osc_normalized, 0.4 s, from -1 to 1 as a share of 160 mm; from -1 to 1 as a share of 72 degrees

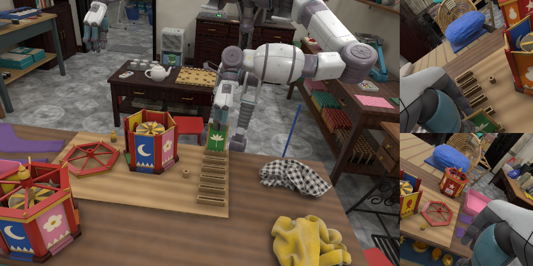R 603 -437 345, 0 0 -100, 98 18 0, 26, tips 22 35 153, 30 82 155, 6 81 154. L 603 135 157, 0 0 -100, -94 -35 0, 7, tips 22 -43 153, 30 -70 155, 6 -72 155. Camera 1465 425 694, -77 -33 -54, -44 89 8

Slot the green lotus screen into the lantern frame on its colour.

[0.000, 0.000, 0.000, 0.000, 0.000, 0.000, 0.56, 0.000, 0.000, 0.000, 0.000, 0.000, 0.000, 0.000, 0.000, 0.000, 0.000, 0.000, -0.003, 0.000, 0.000, 0.000, 1.00, 0.000, -0.035, -0.009, -0.005, 0.042, -0.009, 0.000, 0.023, 0.000]
